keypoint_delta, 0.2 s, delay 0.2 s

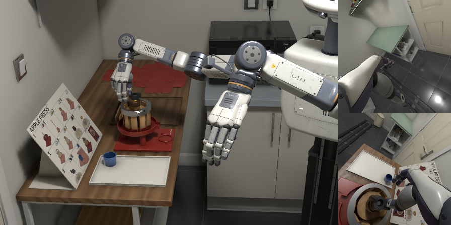R -211 816 1748, 0 100 0, -27 0 -96, 47, tips 17 19 124, 24 81 125, 6 81 125, -10 40 66, -22 39 59. L 100 582 939, 0 100 0, 59 0 81, 96, tips 15 12 123, 21 -106 124, 4 -106 125, -13 -107 122, -28 -104 102. Base. Camera 1059, -2 46 89, 100 4 0

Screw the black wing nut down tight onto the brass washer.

R504500511498500507501500492t495493500i500500500m500500500r500500500l500500500 L500500501 B500500500
